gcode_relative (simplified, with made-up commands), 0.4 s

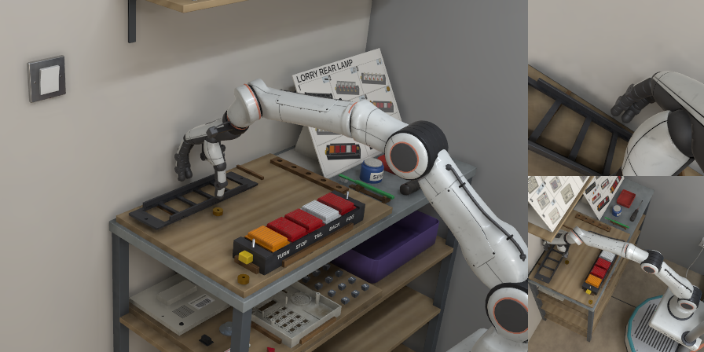R 876 132 72, 1 0 -100, 100 6 1, 103, tips 21 4 177, 34 128 178, 9 129 178, -14 57 93, -30 55 85. Camera -462 1258 969, 63 -63 -45, -68 -73 7

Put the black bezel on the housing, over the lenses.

G91 G1 X5.5 Y9.0 Z-17.7 A0.1 B-0.1 C3.9 S103.0
